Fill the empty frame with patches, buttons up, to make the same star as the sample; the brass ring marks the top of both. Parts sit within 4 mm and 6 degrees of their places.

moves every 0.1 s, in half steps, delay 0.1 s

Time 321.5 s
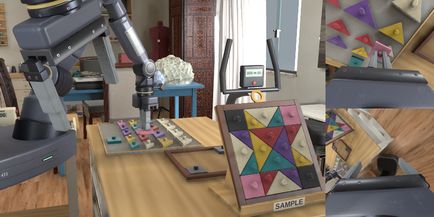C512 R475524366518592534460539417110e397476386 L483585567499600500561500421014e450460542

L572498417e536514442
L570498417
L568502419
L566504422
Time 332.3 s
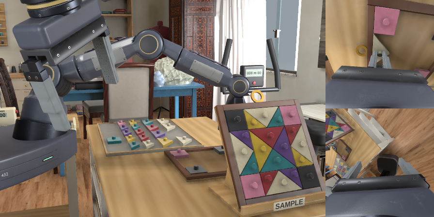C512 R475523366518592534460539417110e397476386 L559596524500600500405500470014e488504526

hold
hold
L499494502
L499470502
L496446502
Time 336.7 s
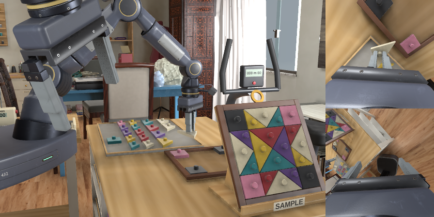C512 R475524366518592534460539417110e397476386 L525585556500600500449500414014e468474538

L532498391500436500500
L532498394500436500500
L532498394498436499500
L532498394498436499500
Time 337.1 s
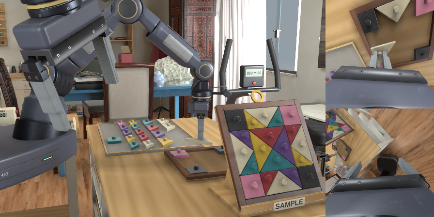C512 R475524365518592534460539417110e397476386 L533585530500600500501500400014e473478518

L532500397500438500500
L531502398500440500500
L529506404498442499500
L522514427498454499500
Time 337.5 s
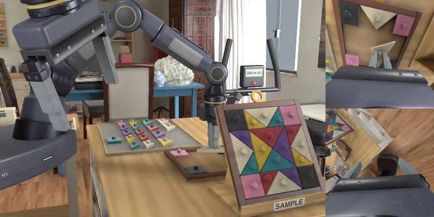C512 R475524365518592534460539417110e397476386 L540585510500600500541500409014e474483506

L515520446500468500500
L508514473500482500500
L502504491
hold
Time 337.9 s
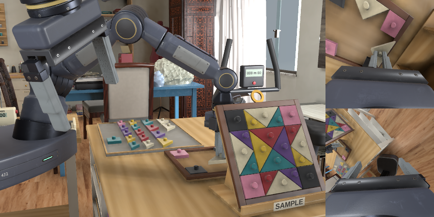C512 R475524365518592534460539417110e397476386 L544589497499600500563501422014e476490498

hold
hold
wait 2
L498498503
hold
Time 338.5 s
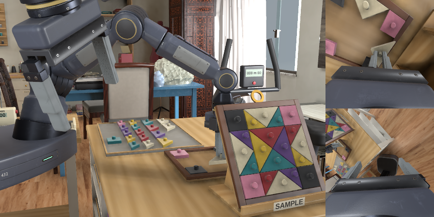C512 R475524365518592534460539417110e397476386 L544589497500600500563500422014e476490498

hold
hold
L499514502
L500528503
L500528503501500498500
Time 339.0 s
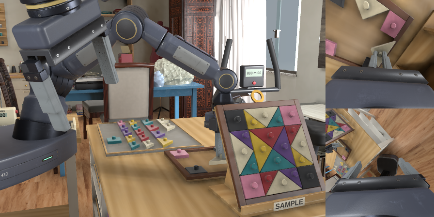C512 R475523365518592534460539417110e397476386 L544590498500600500563500422014e476490498

L500520500
L498514499
L498510499
L498506499
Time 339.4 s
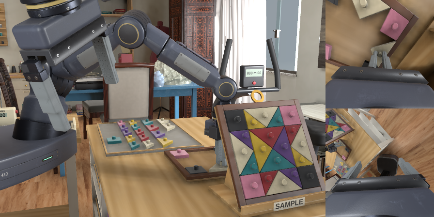C512 R475524365518592534460539417110e397476386 L544595498500600501563500422014e478493497

L498504499498500499514
hold
hold
hold
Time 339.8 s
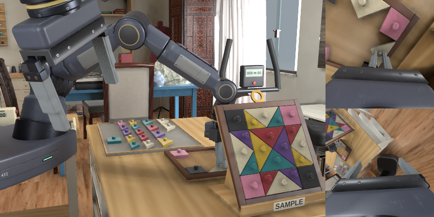C512 R475524365518592534460539417110e397476386 L544596497501600500563500423014e478494497

hold
hold
L499492502
L499470502
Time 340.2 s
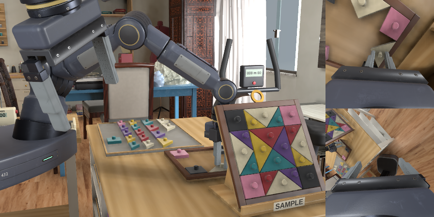C512 R475524365518592534460539417110e397476386 L544596497501600500563500423028e478494497

L498448503e487478498
L494448515
L488462533
L482478561
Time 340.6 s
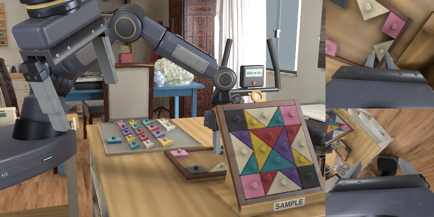C512 R475524365518592534460539417110e397476386 L543587499501600500563499422028e475489498

L475488584
L470494597
L467498608
L467498608
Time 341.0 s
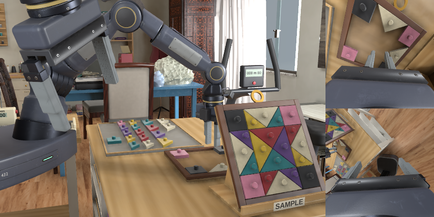C512 R475523365518592534460539417110e397476386 L538585518501600500563499422028e474482507

L466498609502498501500
L466498605
L466500609
L468500606
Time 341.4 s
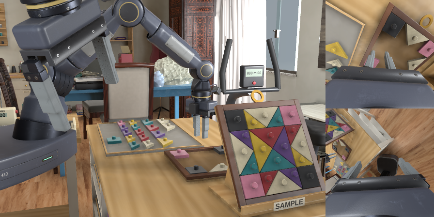C512 R475524365518592534460539417110e397476386 L531585542500600500564500423028e473478519

L467498608
L466498605500498500500e500502550
L465498606e501506548
L467498608
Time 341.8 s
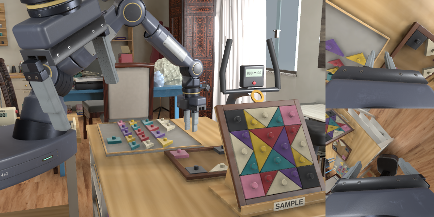C512 R475523366518592534460539417110e397476386 L524585565500600500564500423028e472477531

L467498608
L466498605
L466498605
L466498605
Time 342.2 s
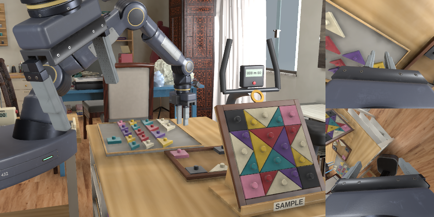C512 R475523366518592534460539417110e397476386 L517585589500600500564500423028e471479544

L466498605500498500500
L468498606
L467498608
L464498608
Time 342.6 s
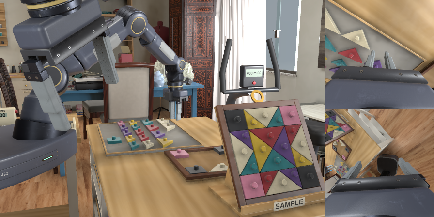C512 R475523366518592534460539417110e397476386 L510585612500600500565500424028e471484556

L466498605
L466500605
L465500606
L468502603
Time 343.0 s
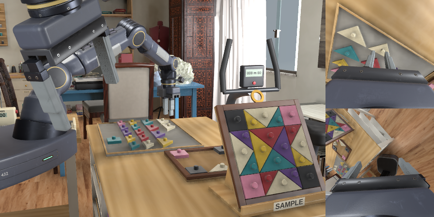C512 R475523366518592534460539417110e397476386 L503585636500600500565500424028e469494571

L471508596
L475518576501498498500
L483524552
L490516527
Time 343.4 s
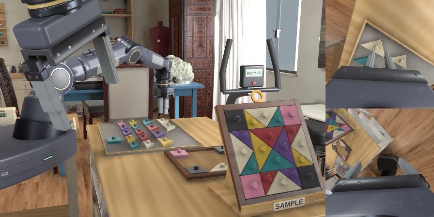C512 R475523366518592534460539417110e397476386 L497588655500600500566499425028e463510586

hold
hold
hold
hold
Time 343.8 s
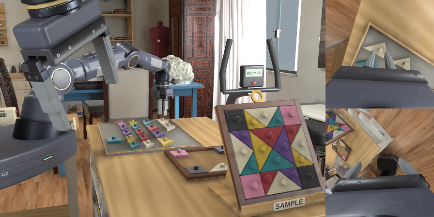C512 R475524366518592534460539417110e397476386 L497590657501600500566500425028e461515589

hold
L498496499
hold
hold
L498498499
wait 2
L498516499
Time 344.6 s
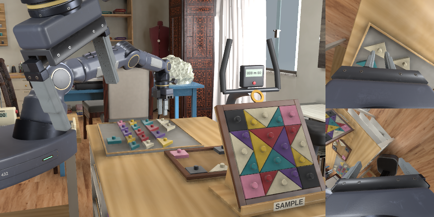C512 R475523366518592534460539417110e397476386 L497590657501600500566500425028e461515589

L498534499499500502500
L496532499
L496520499500500500485
L498506499
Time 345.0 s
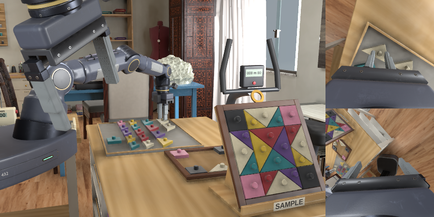C512 R475523366518592534460539417110e397476386 L497596657500600500566500425028e461519589

L498502499
hold
hold
L497498500500500500497
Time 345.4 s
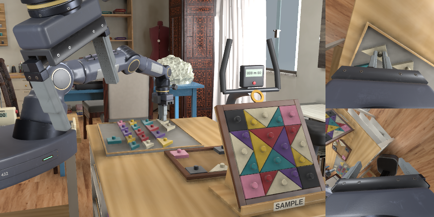C512 R475523366518592534460539417110e397476386 L497597657500600500566500425014e462519589

hold
hold
L497492498
L497470498
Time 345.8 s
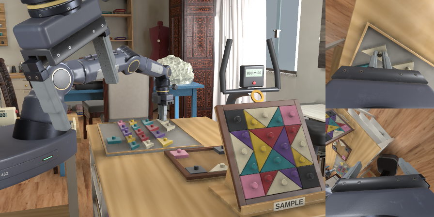C512 R475523366518592534460539417110e397476386 L497596657500600500566500425014e461519589

L498446496
L500446483
L504462465
L508474436e530428443
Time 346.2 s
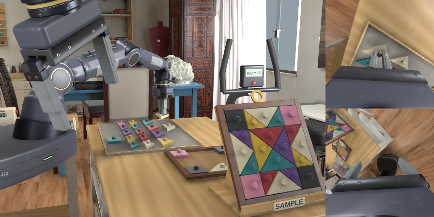C512 R475523366518592534460539417110e397476386 L498587653500600500566500425014e463509585

L510486413
L511492396
L511496388
L512498384
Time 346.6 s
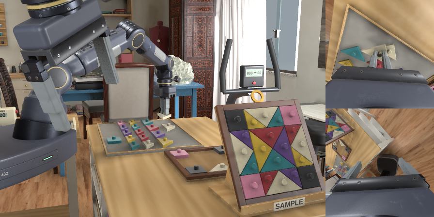C512 R475524366518592534460539417110e397476386 L501585632500600500566500425014e468491569

L514498385
L512498387
L514498385
L514498385
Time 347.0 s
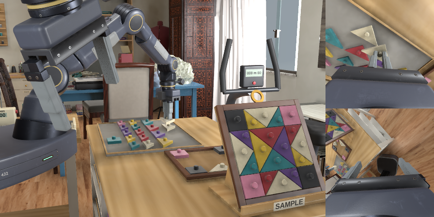C512 R475523366518592534460539417110e397476386 L504585607500600500566500425014e468480555

L514498385
L515498384
L514498388
L515498386e497480438
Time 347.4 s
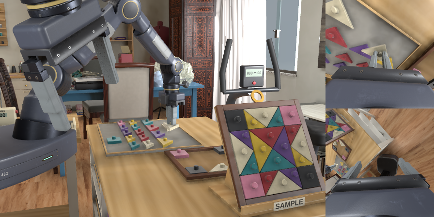C512 R475524366518592534460539417110e397476386 L507585585500600500566500425014e466474545

L514498385
L515498384
L514498385
L514500388
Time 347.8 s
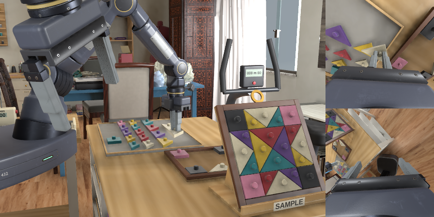C512 R475524365518592534460539417110e397476386 L511585560500600500566500425014e465470532

L515500386
L515498386
L514498388
L513502392
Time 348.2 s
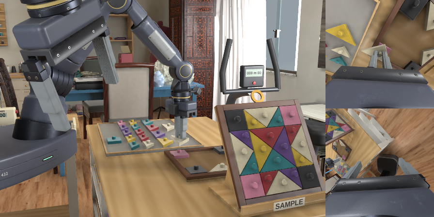C512 R475524365518592534460539417110e397476386 L514585535500600500566500425014e464469519

L511506398
L510514420
L508520443
L502514471
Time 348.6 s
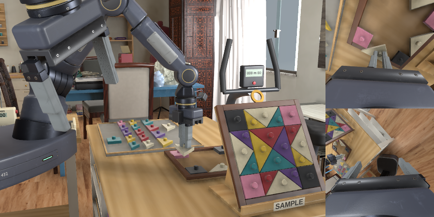C512 R475524365518592534460539417110e397476386 L517587515500600500566500425014e464471507

hold
L499498502
hold
hold
hold
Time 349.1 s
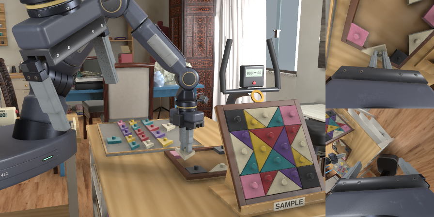C512 R475524365518592534460539417110e397476386 L517589512500600500566500425014e465472505

hold
L498500503
hold
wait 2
L500512500501498498500
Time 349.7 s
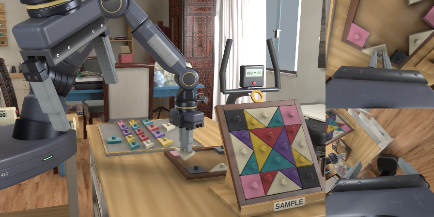C512 R475524365518592534460539417110e397476386 L517589513500600500566500425014e465472505

L500526500
L499528502
L499520502
L497514500e509512492
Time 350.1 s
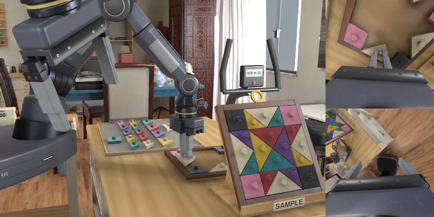C512 R475524365518592534460539417110e397476386 L517594513500600500566500425014e467475504

L494510501e504510491
L496506499
L497504500500500500514
hold
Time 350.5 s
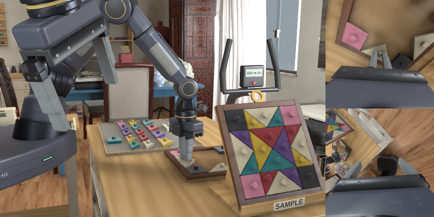C512 R475524365518592534460539417110e397476386 L517596512500600500566500425014e468477503

hold
hold
hold
hold
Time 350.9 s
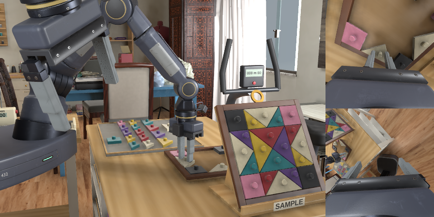C512 R475524365518592534460539417110e397476386 L517596513500600500566500425028e468477503

L499494502
L497470500
L498448503
L495448516500498500500
L494462535
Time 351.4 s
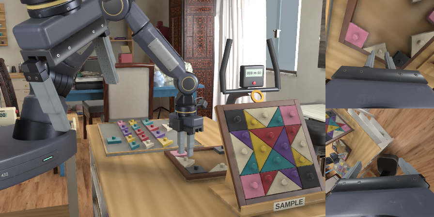C512 R475524365518592534460539417110e397476386 L517589513500600500566500425028e464472505

L492478561500498500500
L491488586500496500500
L488494603500494500500
L486498609500494500500
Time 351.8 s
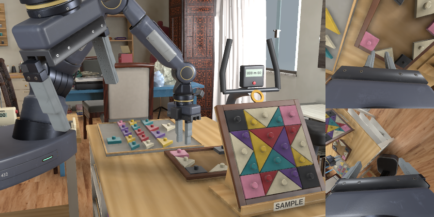C512 R475524365518592534460539417110e397476386 L516585525500600500568500427028e463469512

L486500612500496500500
L486500612500496500500
L487498610500494500500
L486498612500494500500
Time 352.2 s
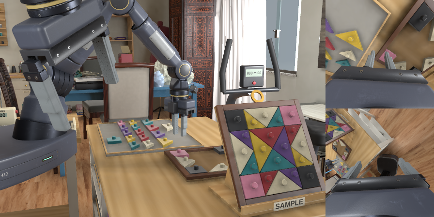C512 R475523365518592534460539417110e397476386 L513585549500600500571500429028e465469525

L486498612500496500500
L485500614500496500500
L486498612500494500500
L486498612500494500500e515528546
